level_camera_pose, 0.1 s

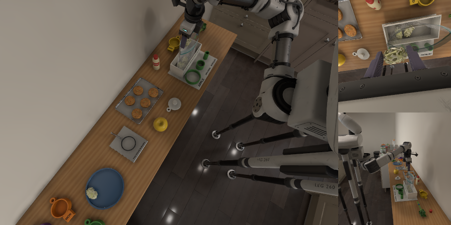R 93 551 527, -7 100 4, 47 0 88, 52. Base. Camera 1700, 3 95 32, 100 -3 0
R523638382493600504547500588052 B500500500

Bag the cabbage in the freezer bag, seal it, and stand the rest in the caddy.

R530638395498600500550501587050
